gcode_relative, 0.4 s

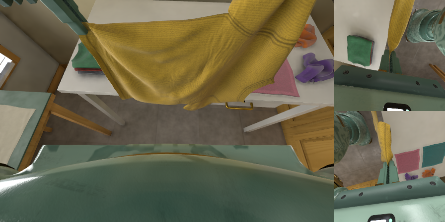R 361 -197 1241, 13 -1 -99, 99 -6 13, 3. L 379 164 1133, 12 -12 -98, -99 3 -13, 5. Base. Head 0 69. Camera 145 0 1291, 36 0 -93, 0 -100 0

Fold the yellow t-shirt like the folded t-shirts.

T1 G91 G1 X13.5 Y-0.1 Z-69.1 A0.3 B4.7 C0.0 S0.0
T2 G91 G1 X2.7 Y-1.2 Z-64.9 A4.7 B4.1 C-0.5 S0.0
